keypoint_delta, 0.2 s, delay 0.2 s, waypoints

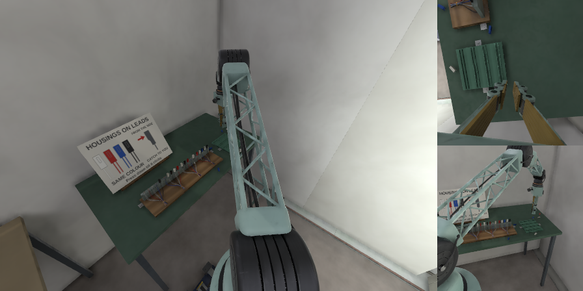R 31 730 1120, 2 99 -10, -56 9 83, 19. Camera 820, 0 65 76, 100 0 0

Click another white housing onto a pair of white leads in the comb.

R530517531502505521493499514
